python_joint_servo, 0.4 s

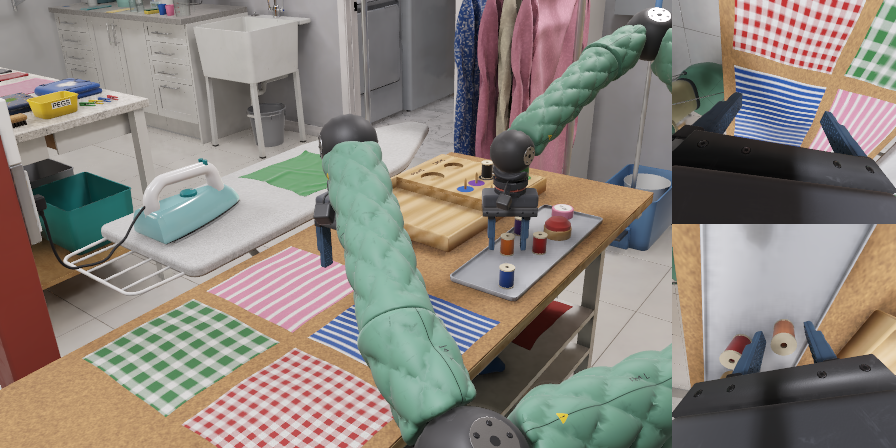R joints 125 32 -117 122 -68 70 -40, 602 -37 28, 0 0 -100, 87 50 0, 54. L joints 107 71 -81 112 105 -110 -50, 639 452 182, 0 -1 -100, 100 -5 0, 110. Torso joints 445. Base. Camera 52 1203 706, 58 -70 -42, -79 -62 -5
right.servo_j([2.174, 0.551, -2.041, 2.131, -1.193, 1.215, -0.703])
right.gripper.move(0.054)
left.servo_j([1.861, 1.242, -1.412, 1.947, 1.827, -1.927, -0.864])
left.gripper.move(0.110)
torso.move(0.445)
base.move(0.000, 0.000, 0.000)

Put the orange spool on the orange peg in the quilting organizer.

right.servo_j([2.176, 0.555, -2.042, 2.136, -1.200, 1.211, -0.700])
right.gripper.move(0.042)
